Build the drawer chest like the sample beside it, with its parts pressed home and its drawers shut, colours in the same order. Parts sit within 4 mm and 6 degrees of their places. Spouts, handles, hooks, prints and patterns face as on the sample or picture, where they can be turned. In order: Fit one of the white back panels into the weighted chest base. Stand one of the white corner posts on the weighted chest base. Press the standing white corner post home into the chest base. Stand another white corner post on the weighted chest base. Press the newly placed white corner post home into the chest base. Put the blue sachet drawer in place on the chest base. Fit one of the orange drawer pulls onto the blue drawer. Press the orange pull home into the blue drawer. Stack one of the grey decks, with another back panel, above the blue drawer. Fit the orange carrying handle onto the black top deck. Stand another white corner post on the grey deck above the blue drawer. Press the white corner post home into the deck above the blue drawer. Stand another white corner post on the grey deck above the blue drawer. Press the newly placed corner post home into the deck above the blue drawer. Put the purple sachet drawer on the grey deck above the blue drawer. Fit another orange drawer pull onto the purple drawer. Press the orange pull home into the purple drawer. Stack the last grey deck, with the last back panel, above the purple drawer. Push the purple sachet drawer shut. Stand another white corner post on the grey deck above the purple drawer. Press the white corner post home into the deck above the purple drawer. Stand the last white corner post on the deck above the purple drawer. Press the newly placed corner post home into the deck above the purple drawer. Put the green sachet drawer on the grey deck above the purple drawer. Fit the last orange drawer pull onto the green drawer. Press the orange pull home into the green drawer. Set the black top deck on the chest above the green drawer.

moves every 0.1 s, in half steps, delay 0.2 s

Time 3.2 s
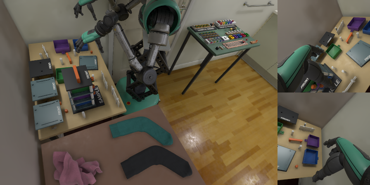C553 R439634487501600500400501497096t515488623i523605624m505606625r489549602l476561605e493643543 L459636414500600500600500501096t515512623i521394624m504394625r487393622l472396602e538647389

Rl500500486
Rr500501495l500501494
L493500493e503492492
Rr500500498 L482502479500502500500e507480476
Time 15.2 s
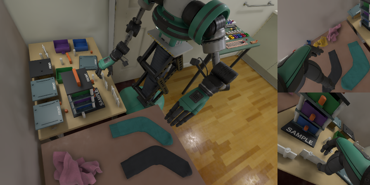C553 R478683409496600497409495459030t515524624i524570625m506568625r490540567l479539560e518650505 L564625322500600500580500560096t515512623i521394624m504394626r487393622l472396602e635630375

R500518500500500500500t500503500i500496500m500495500
R500512500t500503500i500496500m500495500
R500506500t500503500i500496500m500495500
R500502500t500503500i500496500m500495500
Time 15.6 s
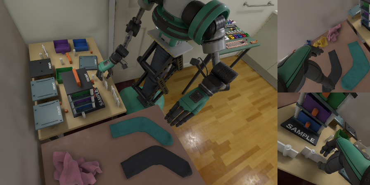C553 R478688409496600497409495459021t515527624i524565625m506562625r490540567l479539560e518650505 L564625322500600500580500560096t515512623i521394624m504394626r487393622l472396602e635630375

Rt500504500i500496500m500495500
Ri500496500m500495500
Rt500504500i500495500m500495500
Rt499504500i500495500m500495499
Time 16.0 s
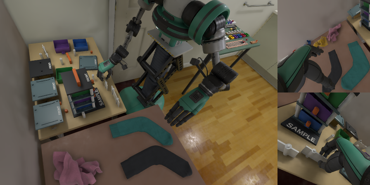C553 R478689409496600497409495459012t515531624i524560625m506556626r490540567l479539560e518650505 L564625322500600500580500560096t515512623i521394624m504394626r487393622l472396602e635630375

Rt499504500i500495500
Rt500504500i500495500m500498500
Rt500502500i500495500
Rt501507498i499497498m500497498r500500499l500500499
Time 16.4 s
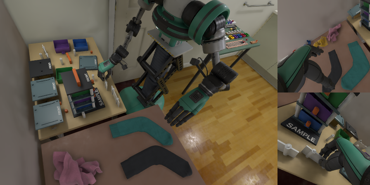C553 R478689409496600497409495459003t515535624i524554626m506551625r490540567l479539560e518650505 L564625322500600500580500560096t515512623i521394624m504394626r487393622l472396602e635630375

Rt501514495i498495497m500494496r500500497l500500497
R500498500t502520492i498493496m499491495
R499482501t502518493r500500497l501500497
R497462506t502518493i498491497m499490495r500500497
